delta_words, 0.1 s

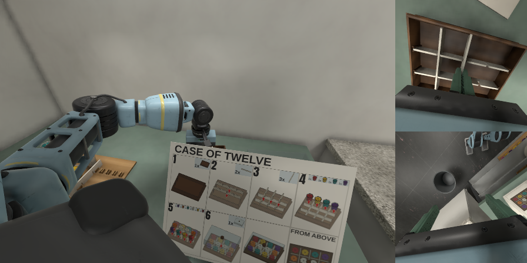R 385 338 -113, -1 100 1, -74 -1 67, 110. L 13 474 500, 1 100 0, -100 1 0, 3. Base. Head 42 35. Camera 526, 0 57 82, 100 0 0

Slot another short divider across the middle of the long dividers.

R right 1 up 1 away 3 tipaway 0 L left 1 down 17 away 2 tipaway 0 close 3 B500500500
